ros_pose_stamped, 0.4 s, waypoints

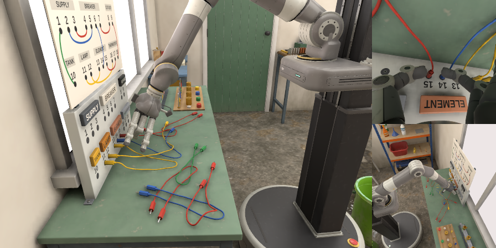R 783 56 55, 53 11 -84, -16 99 3, 28, tips 0 -26 159, 30 124 158, 0 25 160, -30 124 158. Camera 622 925 479, -5 -91 -41, -100 8 -4
pose: {position: {x: 0.7829, y: 0.0562, z: 0.0551}, orientation: {x: -0.072, y: 0.956, z: 0.038, w: 0.282}}
gripper: {position: 0.0277}
thumb: {thumb_x: 0.0000, thumb_y: -0.0263, thumb_z: 0.1587}
index: {index_x: 0.0303, index_y: 0.1236, index_z: 0.1576}
middle: {middle_x: 0.0000, middle_y: 0.0247, middle_z: 0.1603}
ring: {ring_x: -0.0303, ring_y: 0.1237, ring_z: 0.1579}

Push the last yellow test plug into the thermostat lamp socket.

pose: {position: {x: 0.7440, y: 0.0244, z: 0.1194}, orientation: {x: -0.031, y: 0.967, z: 0.025, w: 0.253}}
gripper: {position: 0.0222}
thumb: {thumb_x: 0.0000, thumb_y: -0.0240, thumb_z: 0.1581}
index: {index_x: 0.0303, index_y: 0.1246, index_z: 0.1566}
middle: {middle_x: 0.0000, middle_y: 0.0224, middle_z: 0.1600}
ring: {ring_x: -0.0303, ring_y: 0.1248, ring_z: 0.1573}
